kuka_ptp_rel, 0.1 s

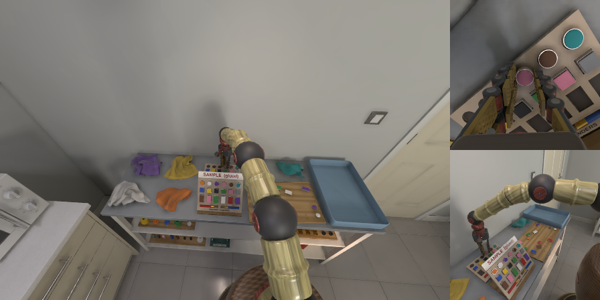R joints 0 58 19 45 0 58 53, 825 -5 840, 0 0 -100, -81 -59 0, 24. Torso joints 246. Base. Camera 63 174 1742, 70 -16 -69, -22 -98 0

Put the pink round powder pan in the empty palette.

PTP_REL {A1 0.02, A2 0.09, A3 -0.02, A4 -0.07, A5 0.00, A6 0.00, A7 -0.02}
GRIP(19.5)
